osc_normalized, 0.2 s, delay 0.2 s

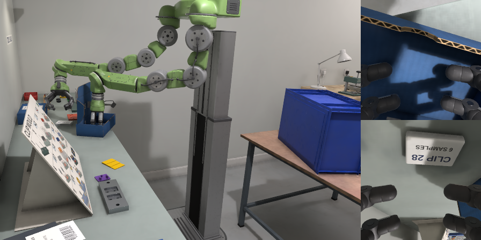R 666 -231 86, 11 59 -80, -98 18 1, 46, tips 19 -31 131, 18 31 131, -18 32 131, -18 -31 131. L 495 -83 19, 5 0 -100, 21 98 1, 54, tips 19 32 132, 18 -38 134, -18 -30 130, -18 30 130. Base. Camera 682 1350 505, -40 -87 -29, -92 40 5

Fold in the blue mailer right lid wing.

[0.000, 0.000, 0.000, 0.000, 0.000, 0.000, 0.27, 0.000, 0.000, 0.000, 0.000, 0.000, 0.000, 0.000, 0.000, 0.000, 0.000, 0.000, 0.000, -0.032, -0.021, 0.051, 0.011, 0.038, -0.152, 0.30, 0.000, 0.011, 0.003, 0.000, -0.028, 0.008, 0.000, -0.026, 0.009, 0.000, 0.028, 0.009, 0.000, 0.000, 0.000]
